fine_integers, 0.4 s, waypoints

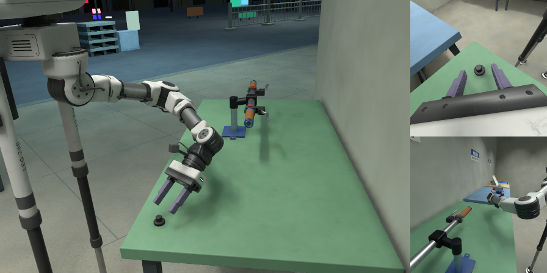R 544 -160 46, -48 -66 -58, -81 59 0, 56. Base. Camera 794 -946 578, -15 91 -38, 99 15 -4
54379,-16048,4633,10119,-19969,5203,5624,0,0,0

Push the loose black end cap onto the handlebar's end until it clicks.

53230,-17836,1633,10167,-19959,5142,4139,3,13,5
